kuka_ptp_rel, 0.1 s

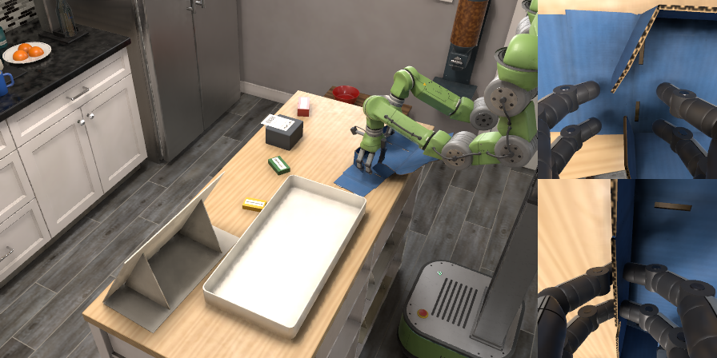R joints -11 -4 25 93 154 120 -20, 504 -51 930, 22 30 -93, -97 13 -19, 0, tips 19 -9 147, 18 3 142, -18 -2 142, -18 -15 143. L joints -9 -22 69 56 136 131 -138, 463 121 928, -1 -7 -100, -17 -98 7, 47, tips 19 32 147, 18 -31 147, -18 -31 146, -18 31 147. Torso joints 799. Base. Camera 20 1624 2133, 39 -66 -64, -87 -50 -1

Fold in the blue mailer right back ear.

L: PTP_REL {A1 -0.16, A2 -0.01, A3 -0.02, A4 0.04, A5 0.01, A6 -0.01, A7 0.16}
L: GRIP(37.4)
